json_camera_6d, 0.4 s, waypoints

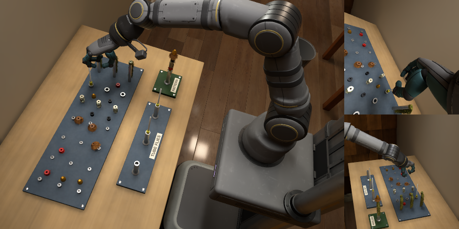R -209 -136 828, -23 52 82, -96 3 -29, 7, tips 15 26 91, 15 53 92, 5 37 62. Base. Camera 802, 16 -52 -84
{"arm": {"position": [-0.209, -0.136, 0.828], "rotation": [0.176, 0.856, -0.487, -0.957, 0.033, -0.288], "gripper": 0.007, "thumb": [0.015, 0.026, 0.091], "index": [0.015, 0.053, 0.092], "middle": [0.005, 0.037, 0.062]}, "base": [0.000, 0.000, 0.000]}

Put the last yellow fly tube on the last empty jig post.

{"arm": {"position": [-0.253, -0.155, 0.872], "rotation": [0.179, 0.848, -0.499, -0.955, 0.028, -0.295], "gripper": 0.006, "thumb": [0.015, 0.025, 0.091], "index": [0.015, 0.052, 0.092], "middle": [0.005, 0.037, 0.062]}, "base": [0.000, 0.000, -0.001]}
